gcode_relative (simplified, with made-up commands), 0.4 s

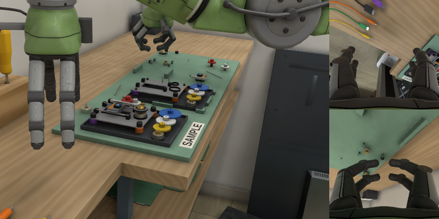R 588 -274 68, 26 -29 -92, 74 67 0, 19, tips 18 -17 130, 18 18 131, -18 17 130, -18 -17 130. L 434 403 143, 0 0 -100, 51 -86 0, 126, tips 18 74 147, 18 -74 147, -18 -74 147, -18 74 147. Base. Camera 120 814 374, 32 -86 -40, -92 -38 6

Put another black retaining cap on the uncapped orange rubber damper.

T1 G91 G1 X18.1 Y-30.3 Z-32.9 A-0.9 B-0.8 C-3.8 S19.0
T2 G91 G1 X0.2 Y-0.3 Z0.1
